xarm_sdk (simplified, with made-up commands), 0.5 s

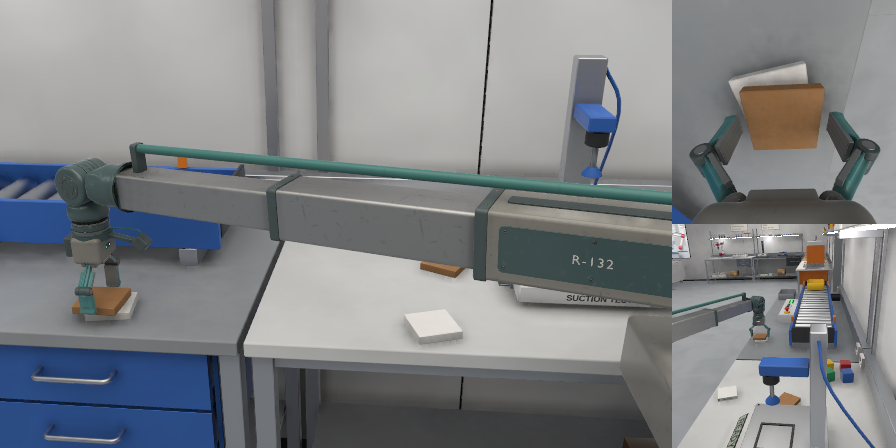R 992 -363 27, 0 0 -100, 1 100 0, 96. Camera 461 701 625, 9 -92 -38, -100 -9 0
arm.set_servo_cartesian([991.8, -363.4, 26.9, -180.0, 0.0, 179.5])
arm.set_gripper_position(850)

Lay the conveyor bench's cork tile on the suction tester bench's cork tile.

arm.set_servo_cartesian([992.0, -363.3, 27.2, -180.0, 0.0, 179.5])
arm.set_gripper_position(620)
